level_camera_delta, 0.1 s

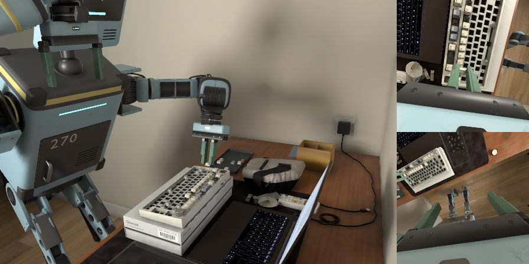R -281 103 737, 1 100 0, -61 0 -79, 110. L 20 416 965, -12 95 -28, -86 4 51, 16. Base. Camera 1319, -1 31 95, 100 2 0

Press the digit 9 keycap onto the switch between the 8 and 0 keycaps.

R500500500 L475499445499498499498 B500500500
